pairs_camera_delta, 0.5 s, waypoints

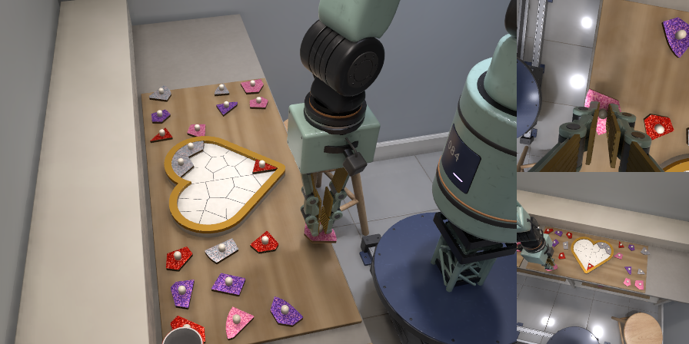R 111 87 921, 0 72 69, -97 16 -17, 11. Base. Camera 783, -1 -72 -70

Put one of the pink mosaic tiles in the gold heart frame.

position x=-83 y=-53 z=+33 rotation rx=+0.2 ry=+31.9 rz=+29.8 grip=-11 | base forward=+0 left=+0 turn_left=+0.0
